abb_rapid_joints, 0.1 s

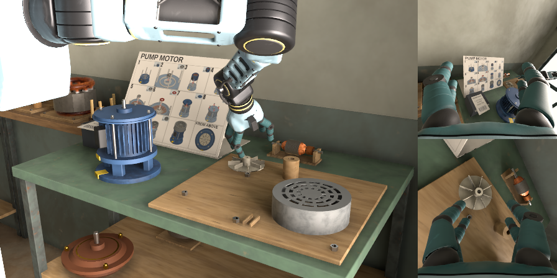R joints 89 68 -118 111 -135 39 -77, 532 -291 104, 57 8 -81, 68 -59 42, 71, tips 19 -45 136, 19 42 136, -19 42 136, -19 -43 136. L joints -1 22 55 127 -81 85 -108, 412 366 404, 80 -60 -7, -55 -77 31, 112, tips 19 66 131, 19 -66 131, -19 -66 131, -19 66 131. Torso joints 772. Base. Camera -441 -784 472, 80 51 -32, 54 -84 -1
T_ROB_R: MoveAbsJ [89.5,68.3,-118.3,110.9,-135.4,38.8,-77.3], vmax, fine, tool0;
T_ROB_R: g_MoveTo 70.7;
T_ROB_R: Set_thumb [18.5,-45.4,135.5];
T_ROB_R: Set_index [18.6,41.6,135.7];
T_ROB_R: Set_middle [-18.6,42.5,135.8];
T_ROB_R: Set_ring [-18.6,-42.9,135.5];
T_ROB_L: MoveAbsJ [-1.1,21.8,55.2,127.1,-81.4,84.9,-108.0], vmax, fine, tool0;
T_ROB_L: g_MoveTo 111.7;
T_ROB_L: Set_thumb [18.6,66.1,131.0];
T_ROB_L: Set_index [18.6,-66.1,131.0];
T_ROB_L: Set_middle [-18.6,-66.1,131.0];
T_ROB_L: Set_ring [-18.6,66.2,131.0];
Set_torso [772.2];
Set_base [0.0,0.0,0.0];

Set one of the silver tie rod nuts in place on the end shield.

T_ROB_R: g_MoveTo 111.7;
T_ROB_R: Set_thumb [18.5,-66.3,130.5];
T_ROB_R: Set_index [18.6,66.6,130.7];
T_ROB_R: Set_middle [-18.6,66.5,130.8];
T_ROB_R: Set_ring [-18.6,-65.9,130.5];
Set_base [-0.1,0.1,0.0];
